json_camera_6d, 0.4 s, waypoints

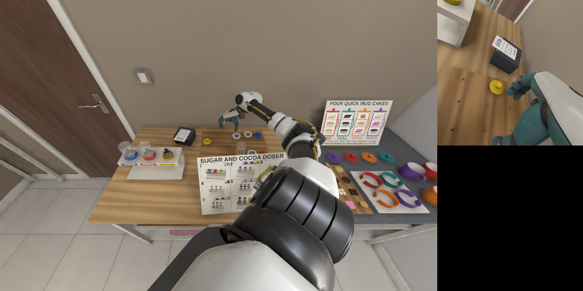R 59 -102 850, 0 68 74, -92 -29 27, 70, tips 15 4 124, 24 89 125, 7 89 126, -10 40 66, -22 39 60. Base. Head -49 47. Camera 757, 0 -68 -73
{"arm": {"position": [0.059, -0.102, 0.850], "rotation": [-0.391, 0.678, -0.623, -0.921, -0.286, 0.266], "gripper": 0.070, "thumb": [0.015, 0.004, 0.124], "index": [0.024, 0.089, 0.125], "middle": [0.007, 0.089, 0.126], "ring": [-0.010, 0.040, 0.066], "little": [-0.022, 0.039, 0.060]}, "base": [0.000, 0.000, 0.000], "head": [-0.854, 0.818]}

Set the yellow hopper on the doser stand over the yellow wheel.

{"arm": {"position": [0.143, -0.021, 0.889], "rotation": [-0.241, 0.710, -0.661, -0.971, -0.180, 0.161], "gripper": 0.070, "thumb": [0.015, 0.004, 0.124], "index": [0.023, 0.090, 0.125], "middle": [0.007, 0.090, 0.126], "ring": [-0.010, 0.040, 0.066], "little": [-0.021, 0.039, 0.059]}, "base": [0.000, 0.000, 0.000], "head": [-0.854, 0.817]}
